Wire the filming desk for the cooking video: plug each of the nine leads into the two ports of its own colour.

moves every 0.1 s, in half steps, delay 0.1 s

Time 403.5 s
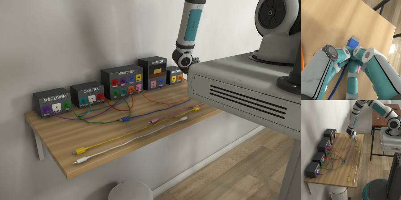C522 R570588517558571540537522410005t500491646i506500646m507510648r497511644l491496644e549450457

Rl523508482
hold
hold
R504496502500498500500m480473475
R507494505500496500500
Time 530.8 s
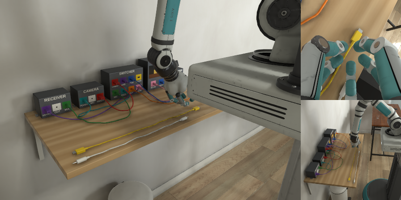C522 R539585473550576542545520413026t500479646i520493647m512517647r488517647l480494646e529438430

R513514491507504493500
R510508496
R506504498
R504502499499500499500
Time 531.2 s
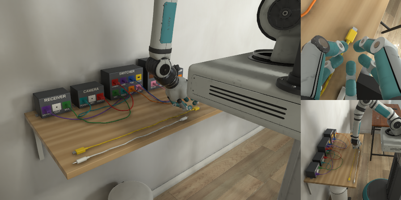C522 R542588472554571545543522413026t500479646i520493647m512517647r488517647l480493646e524443431

hold
hold
R507500505
R513504512501502501500
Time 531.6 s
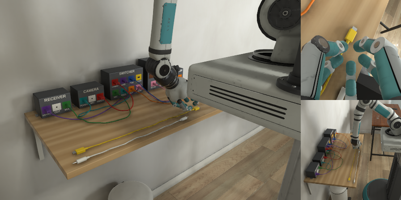C522 R542588472555571544543521412026t500479646i520493647m512517647r488517647l480494646e524444431

R523508520
R528512526
R525514526
R521516521
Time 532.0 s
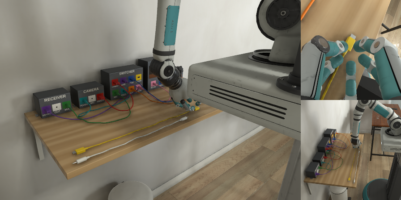C522 R546590477555571544542522412026t500479646i520493647m512517647r488517647l480493646e526445436

R513516512
R507514505
R504512502
R503508500i498501500m499498499r501498499l501500500
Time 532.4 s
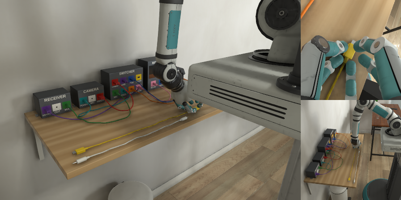C522 R548594479555571544542522412026t500479646i520493647m512517647r488517647l480493646e526448440

R501506499t500504501i495502500m497495500r502496500l503501501
R501508499
R501508499t500505500i495502500m497496500r501497501l502502501
R501506499t500506500i495502500m497495500r501497501l502503501
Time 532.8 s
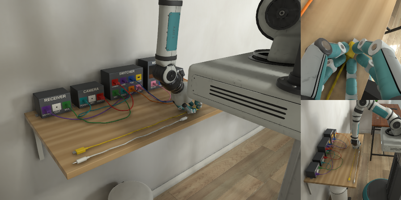C522 R548595479555571544542522412017t500482647i516495647m510514647r493512646l486493645e525450440

R500506497t500506500i495502500m497495500r500497501l502503501
R500506497t500505500i494502500m496495500r500496501
R500506497t500506499i494502500m495495499r500496501l502503501
R502506496t500502499i493502500m497497499r500495501l502504501
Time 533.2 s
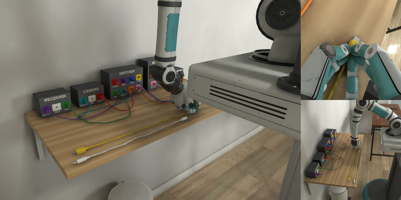C522 R547596479555571544542522412009t500487648i511496648m508510648r496510646l490494646e525451440

R503506497i492503500m498498498r497499500l503504500
Ri491503499l504505501
Ri491504498l505506503
Rt500509496i488504493m491490494r502491496l507506496
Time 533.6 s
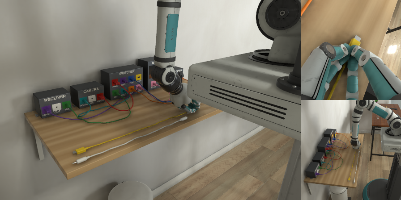C522 R547596478555571545542522412009t500486648i508497651m509510649r497510646l493494648e524451440

Ri488504491m491489493l506506493
Ri488504492r503490496
Rt500507496i488504493
hold
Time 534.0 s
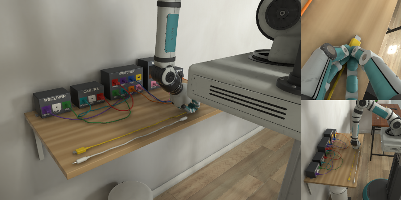C522 R547596478555571545543522412006t500488648i507497649m509509648r497509646l493494646e524451440

Ri488504494
hold
hold
R506502500
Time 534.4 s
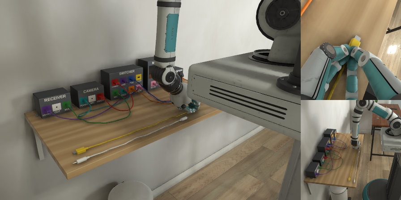C522 R547596478555571545542522412007t500487648i507497650m508509648r497508647l492494647e524451440

R506500500
R504498499r504491495
R504494499
R504492499l508505495
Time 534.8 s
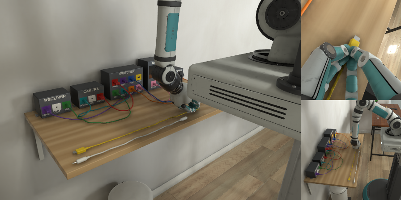C522 R547595478555571544542522412007t500487647i506497649m508509648r496508647l491495647e524450440

R503488500t500509495i488505493m491490492r505490494l510505494
R501482499t500510495i487505492m490488492r506489493l511506493
R501476499t500505500i495502499m495495500r499498500l500502500
R503472500t500506499i494502498m494493501
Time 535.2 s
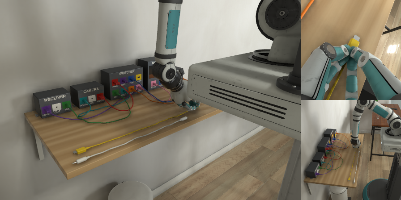C522 R547592478555571544542522412006t500489647i506498649m508509648r496508647l491495647e526448439

R503470500t500507499i497501499m493492499
R503480500t500509498m492490496
R503492500t500509499m493489495
Rt500511498
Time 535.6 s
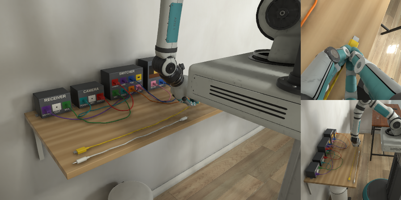C522 R547588478555571544542522412006t500490650i506499650m506510652r493509649l488496648e528443436

Rt500516491i482505490m487480488r511485490l517506490
Rt500526480i466510476m477465473r519473476l531510477
Rt500535470i454513458m469454454r527462462l542514461
Ri456512459
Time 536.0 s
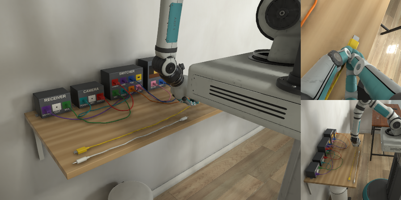C522 R547588478555571544542522412004t500492649i503501648m505510652r495509648l490495648e528443436

Rt500534474i458511461l540516462
Ri459511461r528463460
R503498500i459511461
R507494505i459511461l540516461
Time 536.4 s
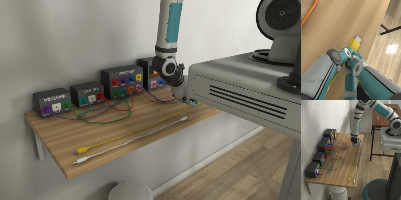C522 R547588478555571544542522412002t500493649i501502647m503510652r494507649l490495648e528443436

R514490509500498500500i459511461
R527486521499494501500i459511461
R540482536499492501500i459511461
R554482551500490503500i459511461
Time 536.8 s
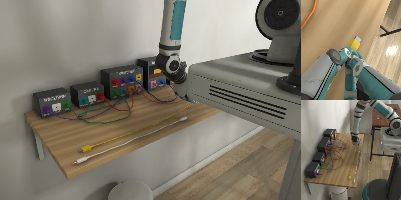C522 R551585482553571545545522413002t500492649i501502647m503510652r494507649l490495648e531442437

R563486559498488504500i459511461
R569488562497486503500i459511461
R568490565497486503500i459511461
R566494562499488501500i459512461
